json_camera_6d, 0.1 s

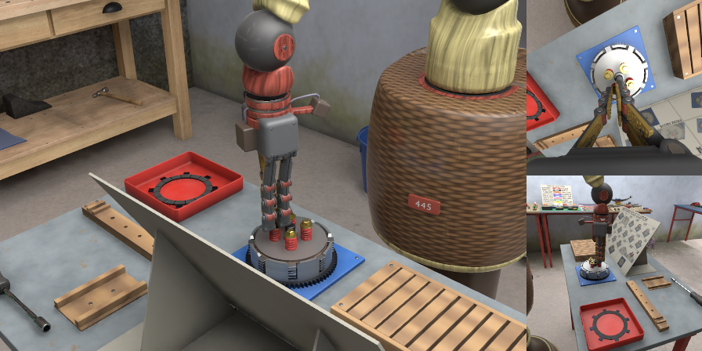R 16 61 968, 5 87 49, 41 43 -81, 6. Camera 620, -3 -87 -49
{"arm": {"position": [0.016, 0.061, 0.968], "rotation": [0.913, -0.235, 0.334, 0.406, 0.432, -0.806], "gripper": 0.006}}

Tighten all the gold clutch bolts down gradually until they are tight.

{"arm": {"position": [0.019, 0.072, 0.975], "rotation": [0.992, -0.004, -0.123, -0.105, 0.489, -0.866], "gripper": 0.000}}
